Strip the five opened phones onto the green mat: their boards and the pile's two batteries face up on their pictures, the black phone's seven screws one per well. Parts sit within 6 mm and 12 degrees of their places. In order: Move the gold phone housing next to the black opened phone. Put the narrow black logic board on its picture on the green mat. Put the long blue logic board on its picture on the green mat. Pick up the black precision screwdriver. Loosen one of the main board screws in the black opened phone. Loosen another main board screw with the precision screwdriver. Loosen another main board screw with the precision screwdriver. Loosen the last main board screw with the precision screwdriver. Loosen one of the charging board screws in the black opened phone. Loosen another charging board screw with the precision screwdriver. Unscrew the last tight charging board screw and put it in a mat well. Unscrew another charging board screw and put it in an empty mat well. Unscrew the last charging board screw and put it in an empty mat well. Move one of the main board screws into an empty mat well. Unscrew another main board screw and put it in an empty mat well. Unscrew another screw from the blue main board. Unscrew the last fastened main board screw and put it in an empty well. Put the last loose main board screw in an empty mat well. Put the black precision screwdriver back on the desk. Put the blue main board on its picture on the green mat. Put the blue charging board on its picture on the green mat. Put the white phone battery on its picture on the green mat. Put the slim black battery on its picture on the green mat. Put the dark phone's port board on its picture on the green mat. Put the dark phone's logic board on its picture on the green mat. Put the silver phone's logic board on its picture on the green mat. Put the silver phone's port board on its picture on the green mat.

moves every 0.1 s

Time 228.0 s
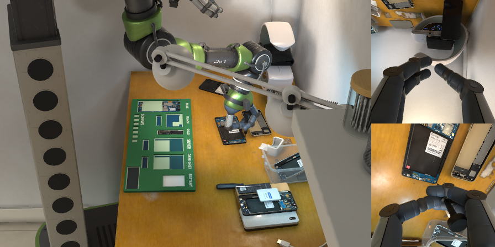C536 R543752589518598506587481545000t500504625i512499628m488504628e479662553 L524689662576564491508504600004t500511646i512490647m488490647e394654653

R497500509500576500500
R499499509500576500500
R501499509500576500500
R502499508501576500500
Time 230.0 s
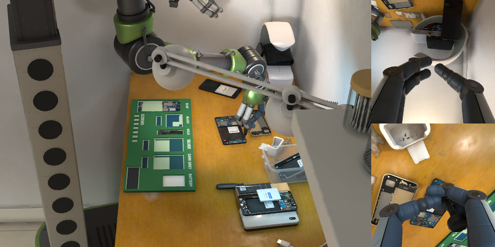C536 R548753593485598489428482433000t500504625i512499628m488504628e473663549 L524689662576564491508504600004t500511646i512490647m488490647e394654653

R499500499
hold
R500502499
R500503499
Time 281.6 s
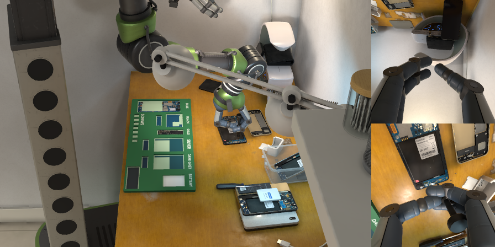C536 R537753589517598501598483509000t500504625i512499628m488504628e475662550 L524689662576564491508504600004t500511646i512490647m488490647e394654653

R502501489499423501500
R505501490499423501500
R506500492498423501500
R508500493499423500500
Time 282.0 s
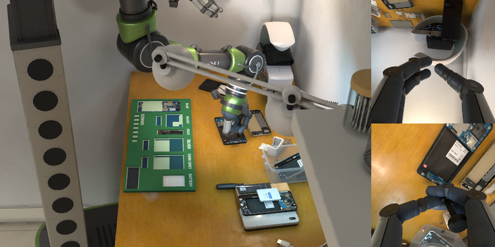C536 R539753586510598514555483582000t500504625i512499628m488504628e475662551 L524689662576564491508504600004t500511646i512490647m488490647e394654653

R509500495499423500500
R510501497499423500500
R510500500498423499500
R510500502499423499500
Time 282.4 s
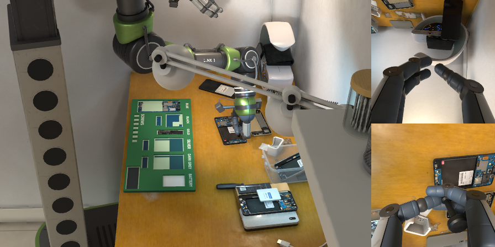C536 R542753586495598517470483594000t500504625i512499628m488504628e473663550 L524689662576564491508504600004t500511646i512490647m488490647e394654653

R508500505499423499500
R507501507500423499500
R505501508500424499500
R503500509500427499500
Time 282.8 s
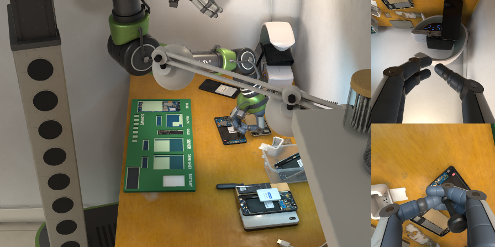C536 R544753588484598507408482535000t500504625i512499628m488504628e470663548 L524689662576564491508504600004t500511646i512490647m488490647e394654653

R501500509500431499500
R500500508501440498500
R499500505501460498500
R498500501
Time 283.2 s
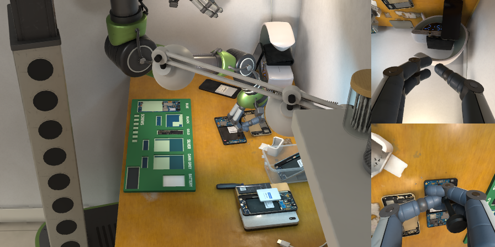C536 R544753591484599496405484473000t500504625i512499628m488504628e468663547 L524689662576564491508504600004t500511646i512490647m488490647e394654653

R497498499
R498496499
R499493499
R500492500
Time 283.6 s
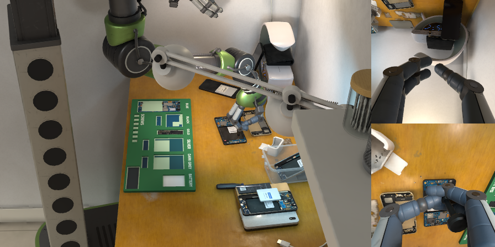C536 R544752590484599496406484471000t500504625i512499628m488504628e467663546 L524689662576564491508504600004t500511646i512490647m488490647e394654653

hold
R499497500
hold
hold
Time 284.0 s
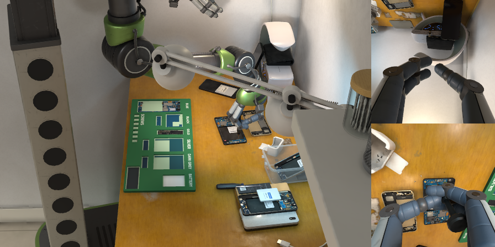C536 R544751590484599496406484471000t500504625i512499628m488504628e466663546 L524689662576564491508504600004t500511646i512490647m488490647e394654653

hold
R500501497500521501500
R500502494500541501500
R500502492500560500500
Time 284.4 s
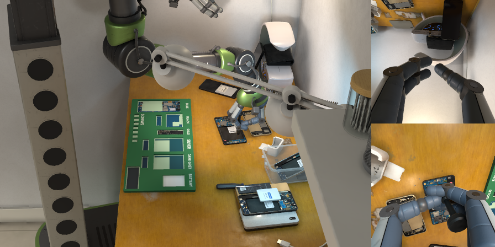C536 R544751589483598501402483498000t500504625i512499628m488504628e467663546 L524689662576564491508504600004t500511646i512490647m488490647e394654653

R499501491499569499500
R497500491499574499500
R495499492499576499500
R493499492500576499500
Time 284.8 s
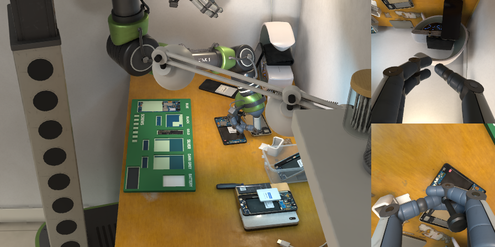C536 R543752587489599513434483573000t500504625i512499628m488504628e469663548 L524689662576564491508504600004t500511646i512490647m488490647e394654653

R492499494500576499500
R491499496500576500500
R490500498500576501500
R490499501499576501500
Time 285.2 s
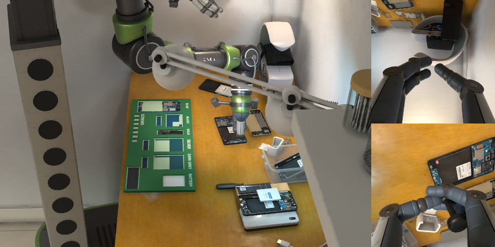C536 R540752586504598517515483597000t500504625i512499628m488504628e472663550 L524689662576564491508504600004t500511646i512490647m488490647e394654653

R491499503499576501500
R491499505499576501500
R492500506500576500500
R494499507500576500500
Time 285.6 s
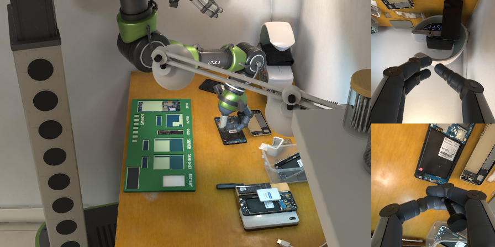C536 R538752588516599507585483549000t500504625i512499628m488504628e475662551 L525689662576564491508504600004t500511646i512490647m488490647e394654653

R496500508500576500500
R498499508501576501500
R499500509501576500500
R502499508501577500500
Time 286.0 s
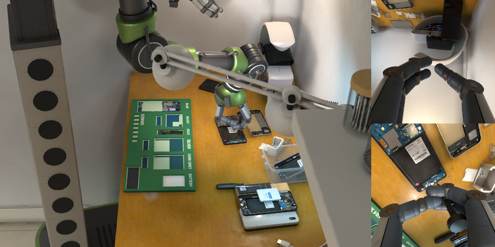C536 R537752590515599493592483464000t500504625i512499628m488504628e474662550 L525689662576564491508504600004t500511646i512490647m488490647e394654653

R504499508501577500500
R506499507501577500500
R506500505501576500500
R508499503500576500500
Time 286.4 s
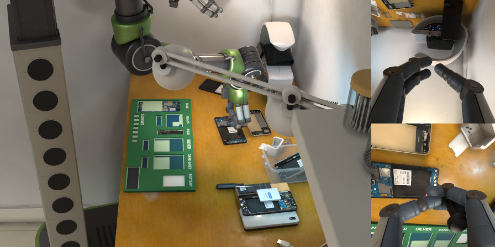C536 R540752593504599483529483406000t500504625i512499628m488504628e471663548 L524689662576564491508504600004t500511646i512490647m488490647e394654653

R508499500501576500500
R508499498501574499500
R508499497501571499500
R507499498501560499500
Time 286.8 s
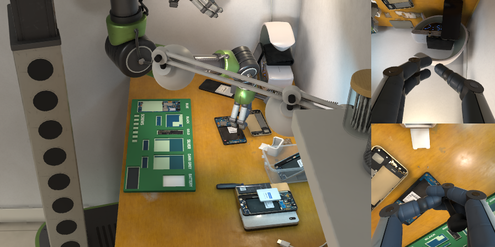C536 R542752592490599486447483417000t500504625i512499628m488504628e468663547 L524689662576564491508504600004t500511646i512490647m488490647e394654653

R504500499501538499500
R501501500500518499500
R499502500
hold
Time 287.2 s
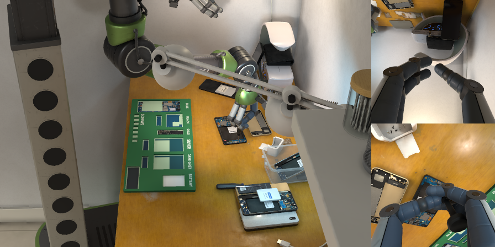C536 R543752592487599489429484432000t500504625i512499628m488504628e467663546 L524689662576564491508504600004t500511646i512490647m488490647e394654653

R499501500
hold
hold
hold
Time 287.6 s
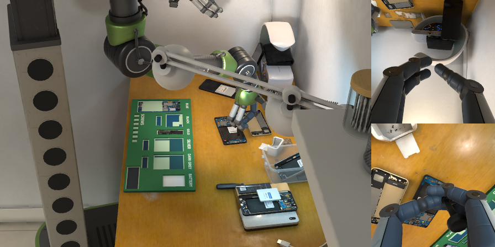C536 R543752592488599489429484432000t500504625i512499628m488504628e467663546 L524689662576564491508504600004t500511646i512490647m488490647e394654653

R499500499
R499501499
R499502499
R499503500
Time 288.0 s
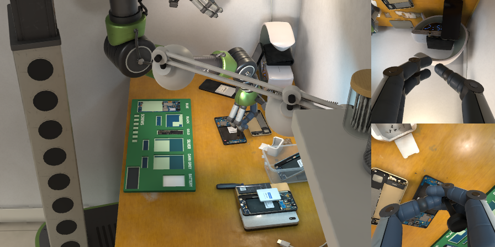C536 R543753592487599489429484432000t500504625i512499628m488504628e467663546 L524689662576564491508504600004t500511646i512490647m488490647e394654653

hold
R499501500
hold
hold
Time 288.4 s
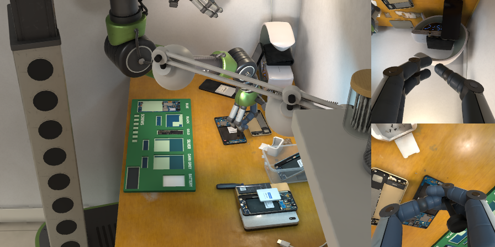C536 R543753592488599489429484432000t500504625i512499628m488504628e468663546 L524689662576564491508504600004t500511646i512490647m488490647e394654653

hold
hold
hold
hold
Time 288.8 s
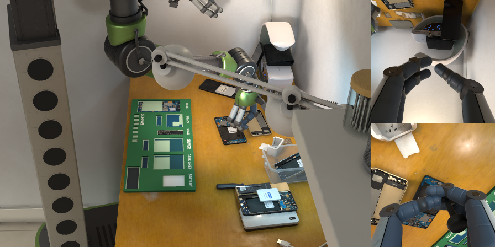C536 R543753592487599489429483432000t500504625i512499628m488504628e468663546 L524689662576564491508504600004t500511646i512490647m488490647e394654653

hold
hold
hold
hold
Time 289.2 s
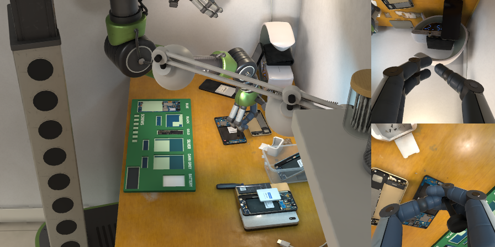C536 R543753592487599489429483432000t500504625i512499628m488504628e468663546 L524689662576564491508504600004t500511646i512490647m488490647e394654653

R497501502500479500500
R495501503500459500500
R492501504500440500500
R490501503501431500500
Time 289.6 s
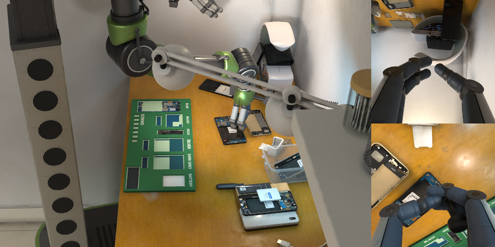C536 R541753593494598484467483407000t500504625i512499628m488504628e469663547 L524689662576564491508504600004t500511646i512490647m488490647e394654653

R489500502501425501500
R489500500501423501500
R489500497501423501500
R489501494501423501500
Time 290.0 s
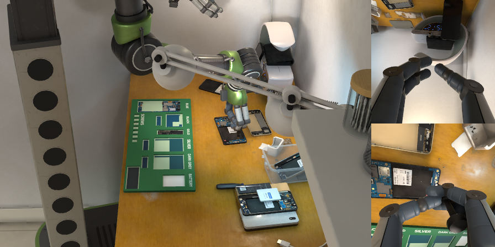C536 R538753592509598485551482416000t500504625i512499628m488504628e471663548 L524689662576564491508504600004t500511646i512490647m488490647e394654653

R491501492500423501500
R493500490500423501500
R495500489500424501500
R498500488499424502500
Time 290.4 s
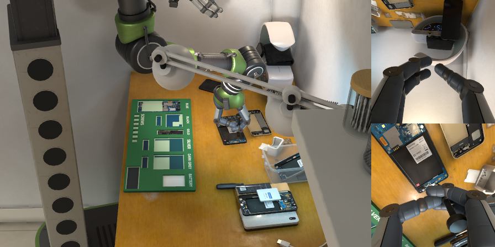C536 R537753589518598498598482487000t500504625i512499628m488504628e474662550 L524689662576564491508504600004t500511646i512490647m488490647e394654653

R500500488499424501500
R503500489499423501500
R505500490499423501500
R507500492498423500500
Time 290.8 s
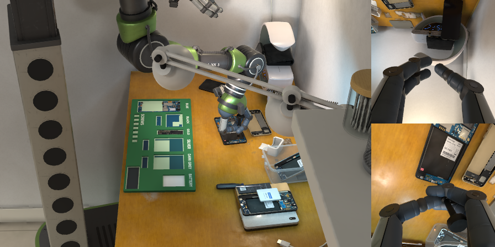C536 R538753586513598512571483568000t500504625i512499628m488504628e475662551 L524689662576564491508504600004t500511646i512490647m488490647e394654653

R509500493498423500500
R510500495499424500500
R510500498499424500500
R510500500499424499500
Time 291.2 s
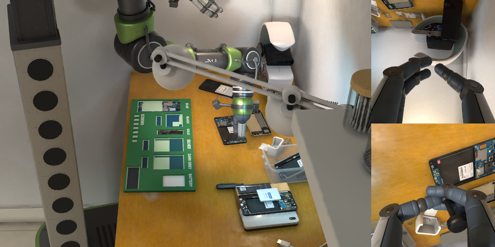C536 R541753586499598517491483598000t500504625i512499628m488504628e473663550 L524689662576564491508504600004t500511646i512490647m488490647e394654653

R509500503499423499500
R508500505499424499500
R507500507500424499500
R505500508500424499500
